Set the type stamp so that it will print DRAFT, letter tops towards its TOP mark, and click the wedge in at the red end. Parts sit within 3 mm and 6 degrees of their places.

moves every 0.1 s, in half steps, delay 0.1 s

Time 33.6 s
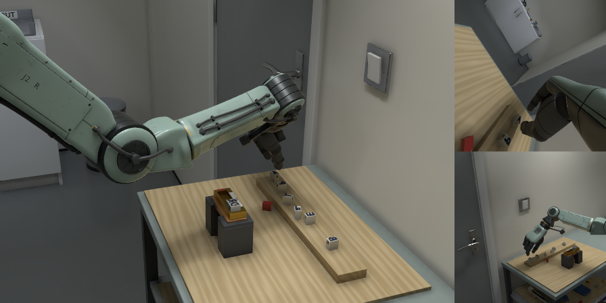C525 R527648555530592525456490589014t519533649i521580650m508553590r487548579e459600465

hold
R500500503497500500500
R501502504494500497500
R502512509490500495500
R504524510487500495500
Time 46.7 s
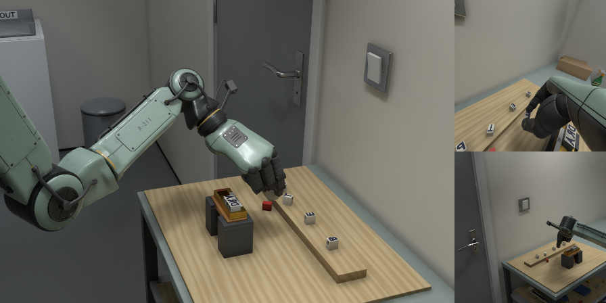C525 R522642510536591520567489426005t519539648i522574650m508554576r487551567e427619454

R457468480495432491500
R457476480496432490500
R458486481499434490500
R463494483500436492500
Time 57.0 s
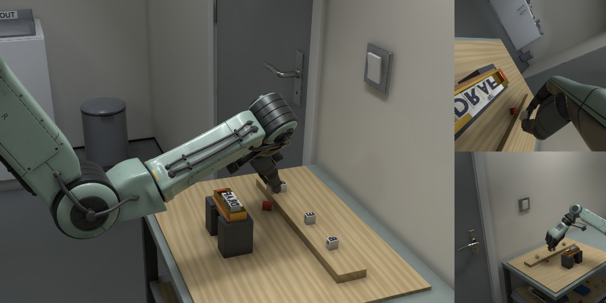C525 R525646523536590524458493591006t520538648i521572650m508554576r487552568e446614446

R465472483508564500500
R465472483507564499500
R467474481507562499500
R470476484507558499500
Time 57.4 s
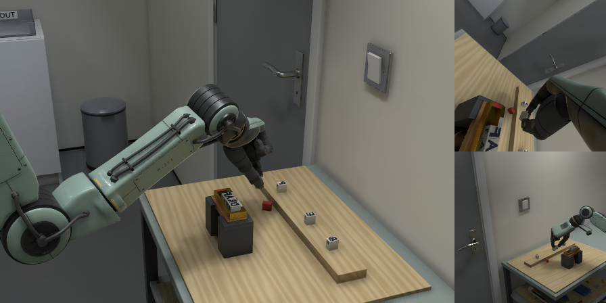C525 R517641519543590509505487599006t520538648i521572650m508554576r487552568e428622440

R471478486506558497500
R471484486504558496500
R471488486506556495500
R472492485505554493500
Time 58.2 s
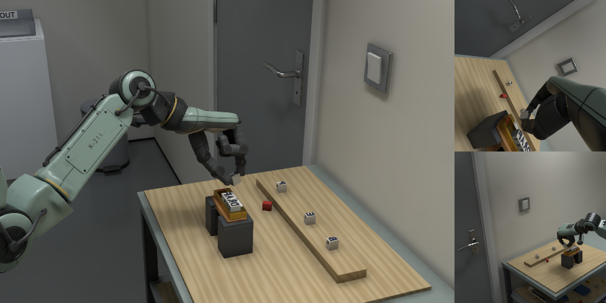C525 R504635510542588478580476555006t520538648i521572650m508554576r487552568e413624437

R478500488500546494500
R486500494497528497500
R494502497497514500500
hold
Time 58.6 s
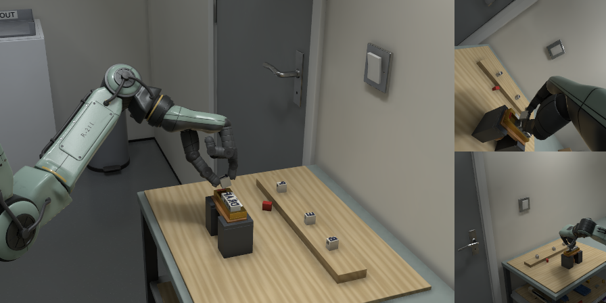C525 R500634508537587468591472530006t520538648i521572650m508554576r487552568e414624443

hold
hold
hold
R499506501501500499500
R497512500500500497500
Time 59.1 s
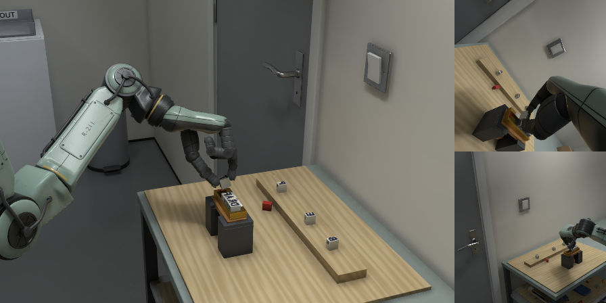C525 R499635507536587466592472528006t520538648i521572650m508554576r487552568e414623444

R499516499500500497500
R499516499
R499514499
R499512499500500503500
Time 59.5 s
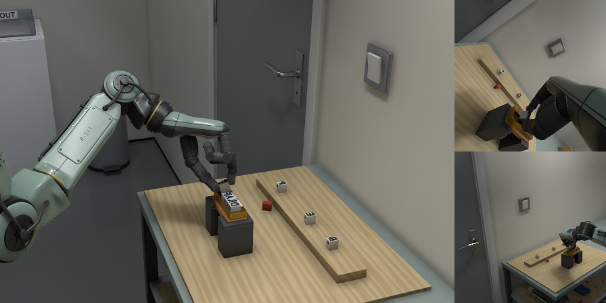C525 R499638507538586467592471528006t520538648i521572650m508554576r487552568e413624442

R497506500498500504500
R496502498498500507500
R500504500497500514500
R504506502493500520500
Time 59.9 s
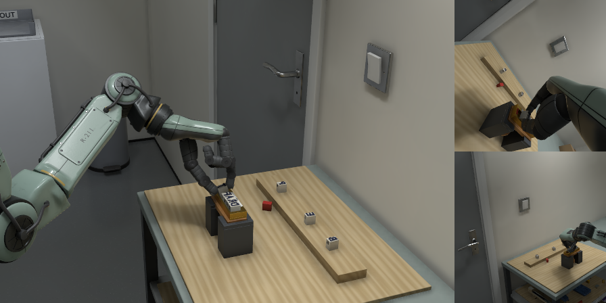C525 R499639507536587466592473528006t520538648i521572650m508554576r487552568e413624442

R508508500493500522500
R510506499493500522500
R507502499495500515500
R503500497498500507500
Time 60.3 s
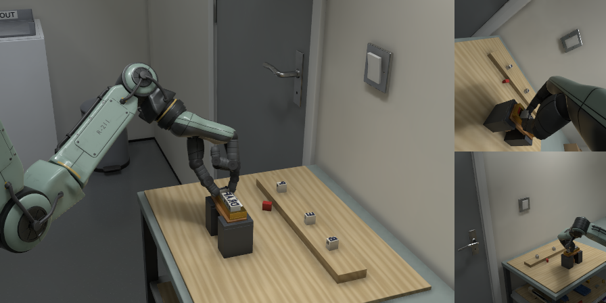C525 R500641507522590462595489529006t520539648i521573650m508554576r487552568e418622448

hold
hold
hold
Rt500504499i501495499
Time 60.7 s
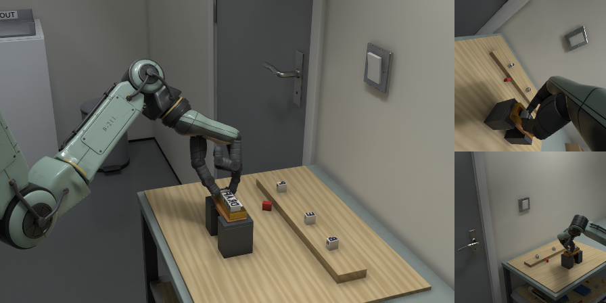C525 R500641507519590461595493529006t520539648i521573650m508554576r487552568e419622449

Rt500501500i500500501
Rt500499500i500501500
R500500500499500501500t500499500
Rt500498500i500500499
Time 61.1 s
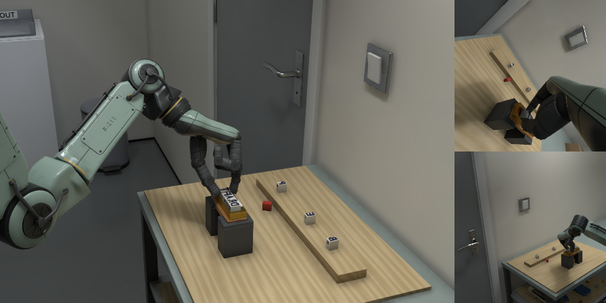C525 R500641507519590461595493529007t520538648i521575651m508554576r487552568e419622449

Ri500501500
Rt500497500i499503500
hold
Ri499503500m500499503r500499503
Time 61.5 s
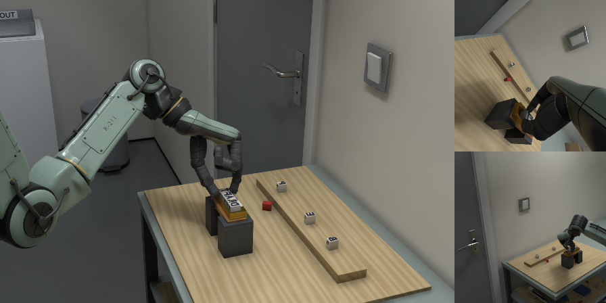C525 R500641507518590461595493529010t520536648i521576650m508554576r487552568e419622449

Ri500502500m500499504r500499506
R501496499t500499501m500499509r500499506
R501492499m500499505r500499506
R504484504501494499500r500498505
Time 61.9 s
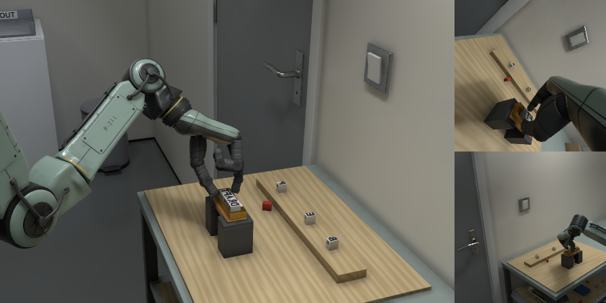C525 R500641507518590461595493529013t519534648i520579650m508553581r487551573e419622449

R508474512503484497500t500499500m499500503r500498505
R517474522504466499500m499501504
R528482531507448499500m500500503
R536494537510438499500t500503499i500498499m500500504
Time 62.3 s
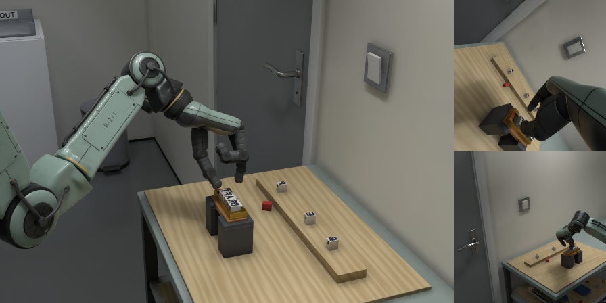C525 R502636510524591465591492542014t519533649i521580650m508553586r487548579e420622449

R538508539510436499500t501507499i501494499m500500501r500500499
R536520537510438499500t500501500i500499500m500500502r500500501
R534536534510442502500t500502500i500497500m500500499r500500499
R532548533510444502500t499498500i499502500m500500501r500500501
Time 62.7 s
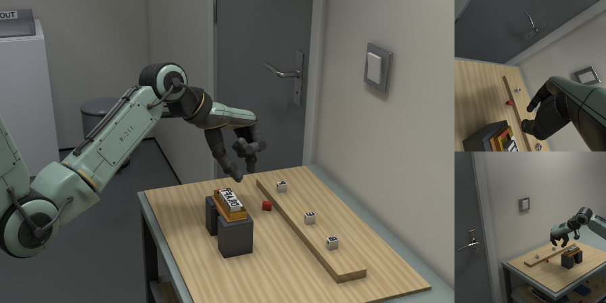C525 R511637519536592485562488577008t520537648i521576650m508553589r487548579e422622444

R534554531511446503500t500499500i499500500
R535556530510448505500i500501500
R533550527508452503500
R523536520507466502500
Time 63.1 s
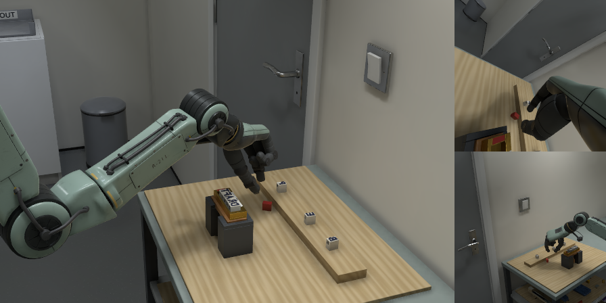C525 R518648527536593505527485595010t519535648i521577650m508552589r487548580e428621444

R512520510504480502500
R504508504
R500504500501498501500
R500500500
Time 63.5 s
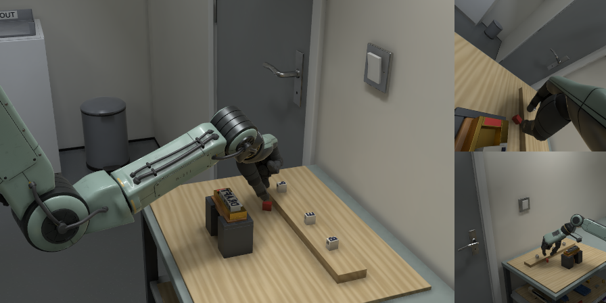C525 R522654530533593514510482598010t519535648i521577650m508553589r487548580e434619445

hold
hold
hold
R500500503494500500500
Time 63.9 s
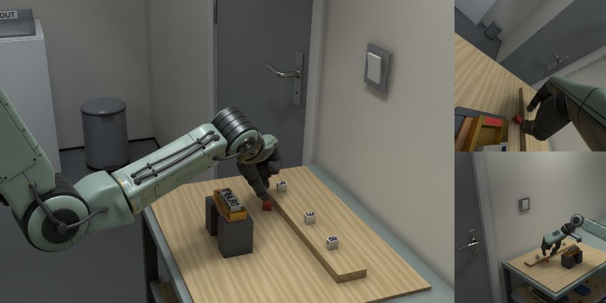C525 R522654530533593514510482598010t519535648i521577650m508553589r487548580e434619445

R503502506489500499500
R505512512480498502500
R505524514476498503500
R502532511480500502500
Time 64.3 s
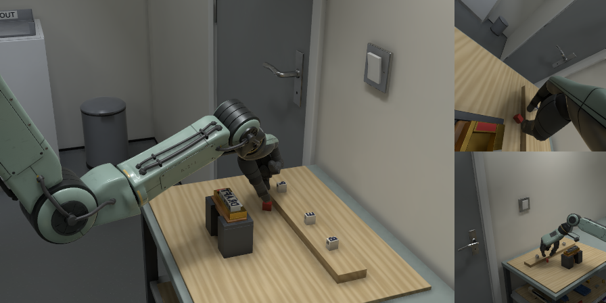C525 R522656531532595504509493599010t519535648i521577650m508553589r487548580e436618448

R501536504489500499500t500501500
R500526500t500504500i500496500
R500514500
Rt500504500
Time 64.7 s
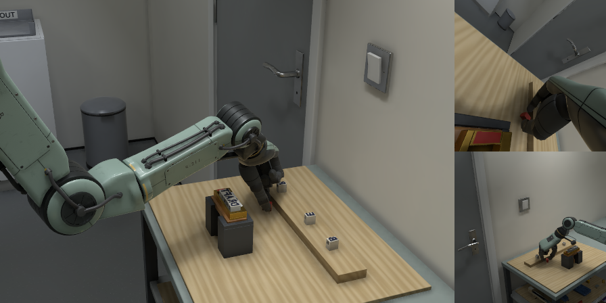C525 R523662532531595497509500600009t520536648i521576650m508553589r487548580e439616451

Rt500503500i500496500
Rt500503500
Rt500499500i500501500
Rt500503499i500497499m500500499r500500499
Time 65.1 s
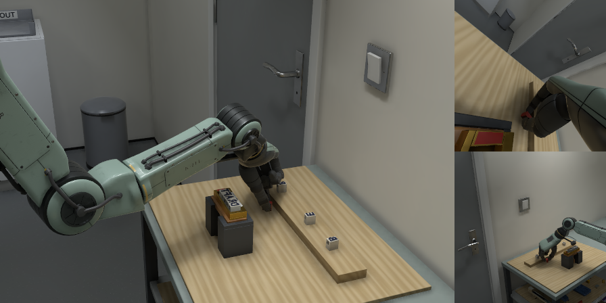C525 R523663532532595497509500600002t520541648i521571650m508553589r487548580e439616451

Rt500508498i501493498m500500496r500500496
Rt501510497i502490497
Rm500500496r500500496
Rt501508498m500500496r500500497
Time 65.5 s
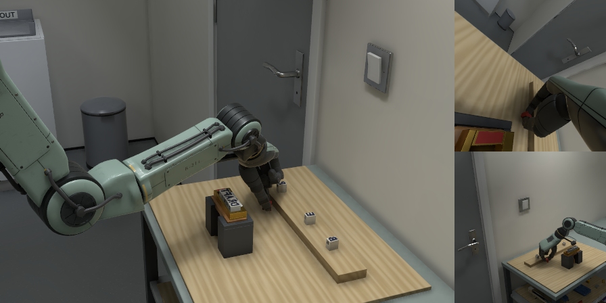C525 R523663532532595497509500600000t519543648i522570649m508553586r487548576e439616451

R499498499m500500496r500500497
R496496498m500500496r500500497
R487496495499496501500t502508498m500500496r500501497
R478496490499492501500
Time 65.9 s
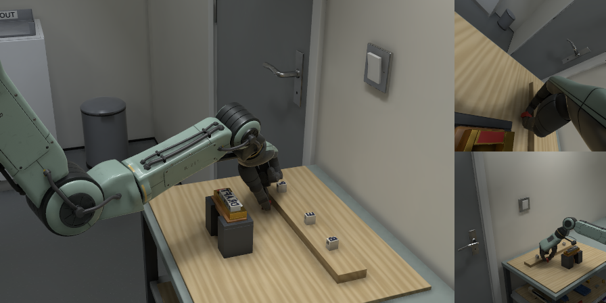C525 R522662532531595497509500600000t519542648i522569649m508553581r487549572e438616451

R474496489500492500500m500500497r500501497
R474500489500494500500
R480502493500496500500m500501497r500501497
R489504497500496500500
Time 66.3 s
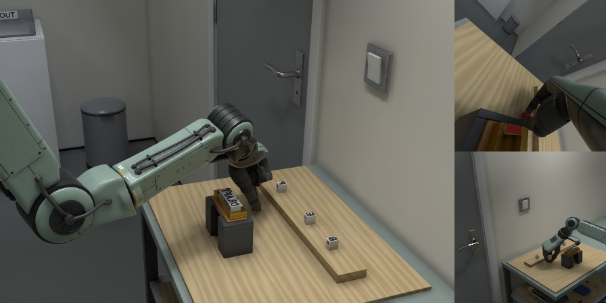C525 R517662530531595499504500600000t520542648i522569649m508553578r487550569e435618449

R496506498
R500506500t501506498i500495498r500501500
Rt500502500i500498500
Rt500499500i500501500m500500501r500500501
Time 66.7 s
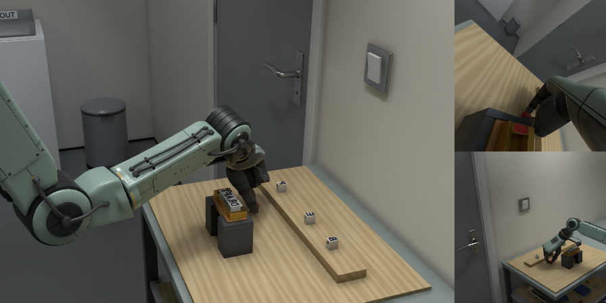C525 R516663529532595499502500600000t519542648i522570649m508554576r487551568e434619448

hold
Rt500499500i500501500r500499500
Rt500499500i500501500
Rt501497500i500503500
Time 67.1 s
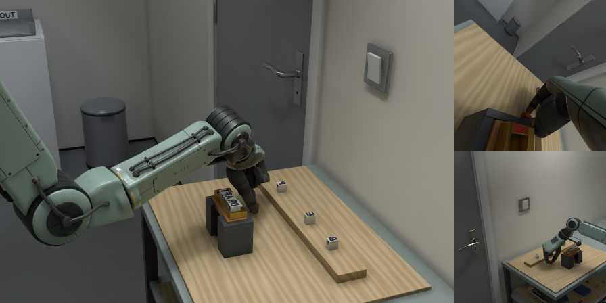C525 R516663530531595499502500600003t519541648i522571650m508554577r487550568e434619448

Ri500503500
Rt500496500i499503500m500500502r500499503
Ri499503500r500499506
Rm500497506r500498507
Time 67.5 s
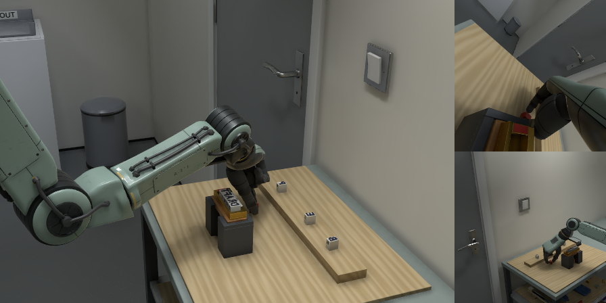C525 R516663530532595499502500600008t520537648i522574650m508554578r487550570e434618448

R500498500t500499500m500499505r500499507
R500494500501502501500i499501500m500499509r500500505
R500486500501510504500r500500504
R501480499503522506500m500500505
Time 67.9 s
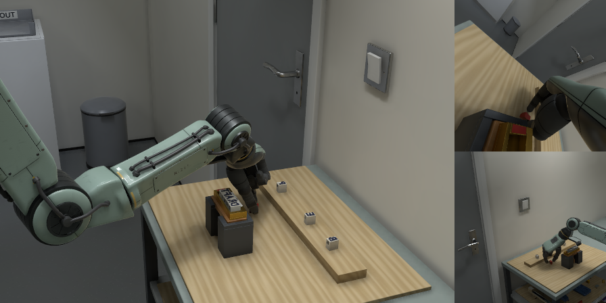C525 R516662530531595499504500600009t520536648i521577650m508552586r487548578e434618448

R502478496505540512500
R502476496509556516500t500497500i500503500
R503476494513562518500m500501501
R503476494515562516500
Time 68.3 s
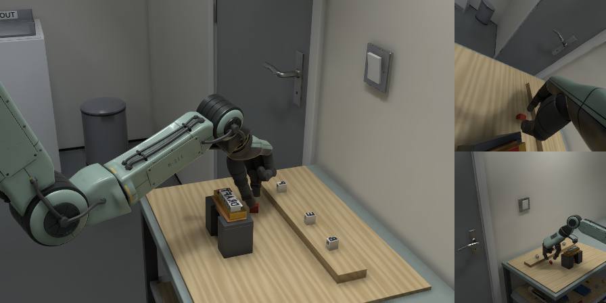C525 R516657529520598496537496593012t519534648i521578650m508552589r487548579e433619448

R502476493515562513500
R500478492518562511500
R499484490519562509500
R500490492520562507500
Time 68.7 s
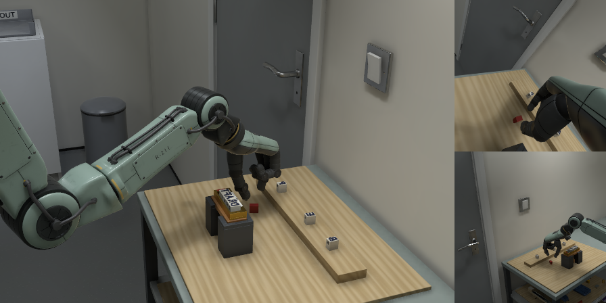C525 R516652527510599501572492569014t519533648i521580650m508553590r487548580e429620447

R499500493520560504500
R498510491520558501500
R496514493518556499500
R495516491519556497500
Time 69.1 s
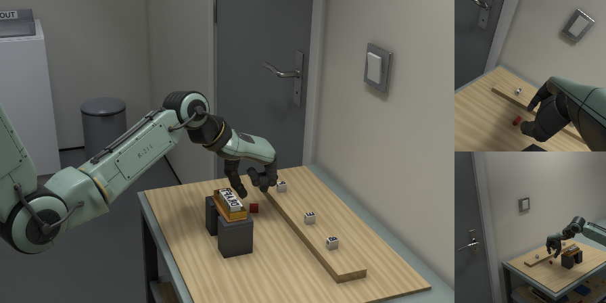C525 R515652526510598514596487523015t519533648i521580650m508553590r487548580e424621446

R495514494514544495500
R496508498509526498500
R500504500504512499500
hold
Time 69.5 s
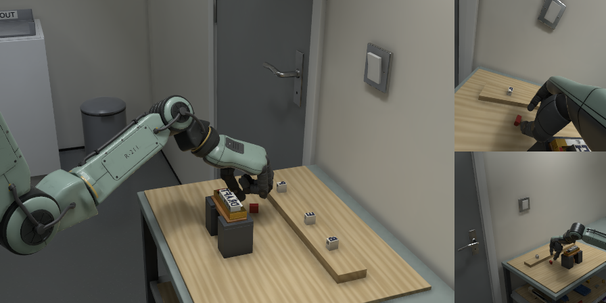C525 R515654525517597519599484495015t519533648i521580650m508553590r487548580e421622446

hold
hold
hold
R501500504500500506500
R504502507499500511500
